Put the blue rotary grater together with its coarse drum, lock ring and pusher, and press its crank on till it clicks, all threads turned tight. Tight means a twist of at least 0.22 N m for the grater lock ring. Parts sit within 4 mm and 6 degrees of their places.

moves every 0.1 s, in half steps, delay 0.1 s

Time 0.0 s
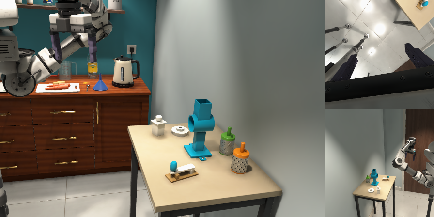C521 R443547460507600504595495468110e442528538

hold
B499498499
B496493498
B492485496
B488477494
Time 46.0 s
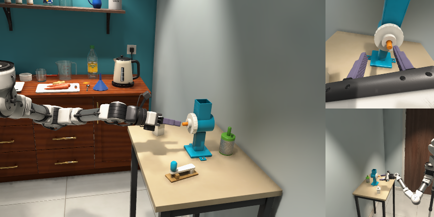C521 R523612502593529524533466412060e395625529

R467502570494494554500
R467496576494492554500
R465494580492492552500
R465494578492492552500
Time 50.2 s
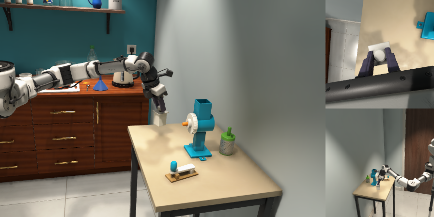C521 R509611536533591525558501419026e404580540

R553406452500520502500e558442478
R558400450500518500500e564432470
R558396448500516498500
R558396448500516498500
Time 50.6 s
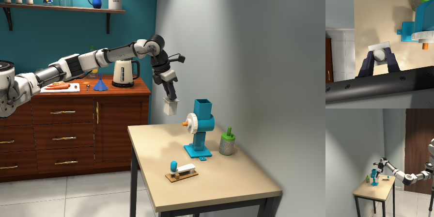C521 R521592527535591520546501411026e416569536

R560398446500516500500
R562402446500516500500
R562410448500516498500
R557424452500518498500
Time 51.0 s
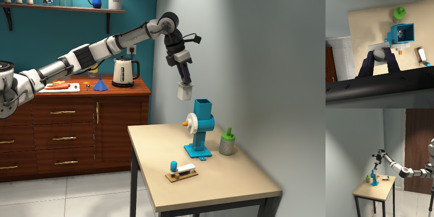C521 R535568515538591515535501406026e433555522

R545450463500516498500e537464454
R530474474502512498500
R515490489
hold
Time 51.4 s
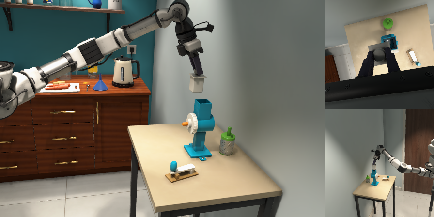C521 R542561509540591513526502404026e440550515

hold
hold
R509502493
R517506483
R528512474
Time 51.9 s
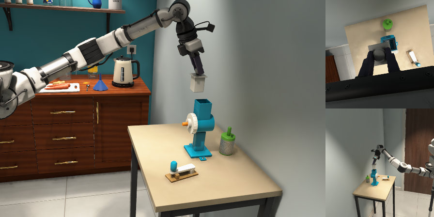C521 R543561508540591513526502404026e441550514

R532518472
R526528478
R515536489
R504542498
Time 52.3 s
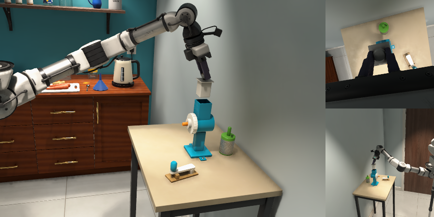C521 R548565503540591513526502404026e445551510

R500544500
R500548500
R500552500e495522516
R500550502
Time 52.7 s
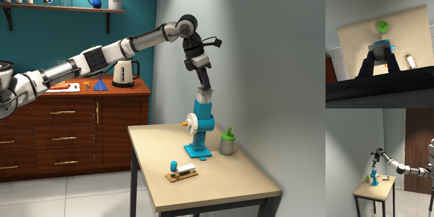C521 R549574503540591513526502404026e444557513

R500542500
R500530498
R500518500500500500524
hold
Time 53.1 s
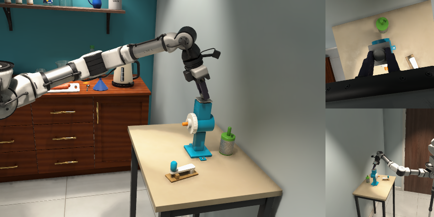C521 R549583503540591513526502404026e443561516

hold
hold
hold
hold
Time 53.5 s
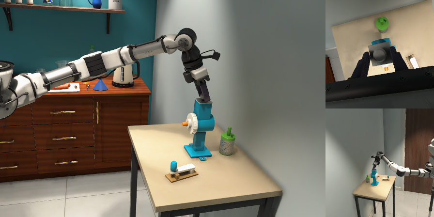C521 R549584503540591513526502404050e443562516

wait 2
R500490500
R498478498
R491464487498498504500
R482460475495496508506
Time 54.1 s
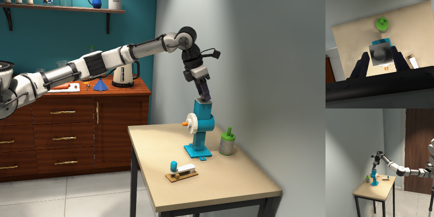C521 R548581503540591512526502404050e443560515

R469478452493492512500
R461508431491490515500e505494492
R457546419489488519500
R462574417491488519500
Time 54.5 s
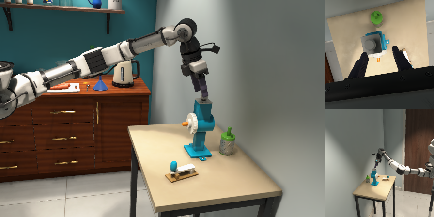C521 R542579492531595509532499405056e445558513

R471594420491488519500
R479600424491488519500
R487606431491488519500e525548480
R494608437493488520500e526546474
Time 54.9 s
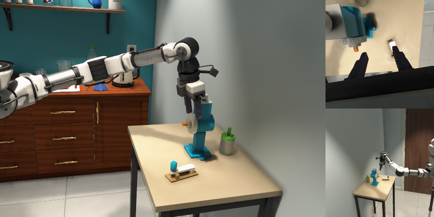C521 R536598475517598505541498409056e450568510

R501606450493488520500e532546466
R507598460495488520500
R508576476497492516500
R507550488497494510500
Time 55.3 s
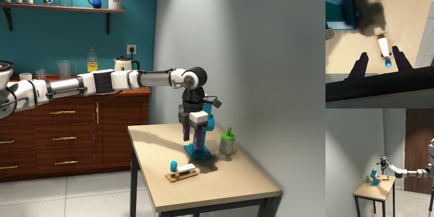C521 R536619466503600502549500413056e456577503

R504524496
hold
R500500500500500500500
hold
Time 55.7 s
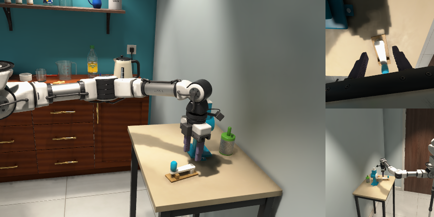C521 R537624465500600501550501414056e456579502

hold
R500510500
R500524500
R500544500
R500556500
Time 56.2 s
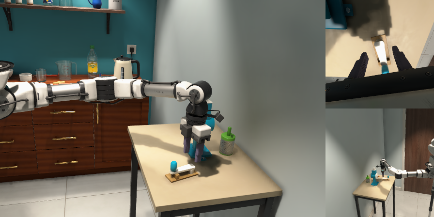C521 R537627465500600501550501414056e456582502

R500558500e498524502
R500550500
R500532500
R500520500
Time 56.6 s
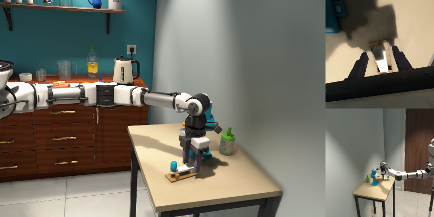C521 R537637465500600501550501413056e456585502

R500508500
hold
hold
R500500500500500500460
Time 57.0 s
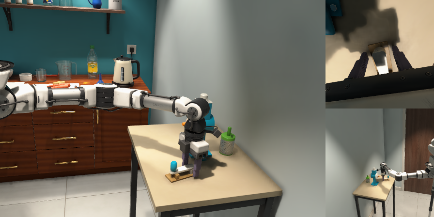C521 R537640465500600501550501413056e455587502

R500500500500500500460
R500500500500500500460
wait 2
R500500500500500500460
R500500500500500500469
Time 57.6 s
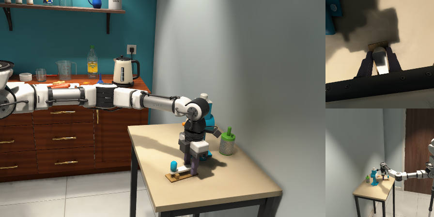C521 R537640465500600501550501413027e455587502

hold
R500496500
R500480500
R500462500
R500452500
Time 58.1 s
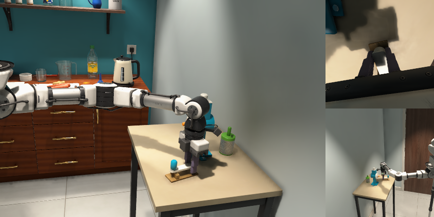C521 R537636465500600501550501413027e456585503

R500454500
R500470500
hold
hold
